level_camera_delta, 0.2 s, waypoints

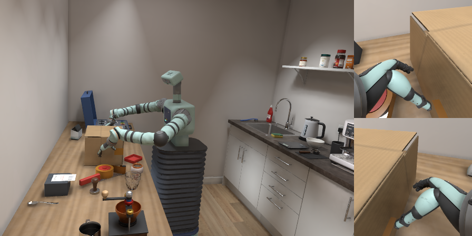R -490 619 1924, 40 73 -55, -92 36 -19, 81, tips 13 -11 103, 18 89 104, 4 90 105. L -404 622 1594, 9 75 66, 88 -36 30, 81, tips 13 10 103, 18 -86 105, 3 -90 105. Base. Camera 733, 2 21 98, 100 -9 0

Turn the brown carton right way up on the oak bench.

R497501499504500483500t501500500i500500500m500500500 L496501499504500483500t500500501i501497499m500501500 B500500500
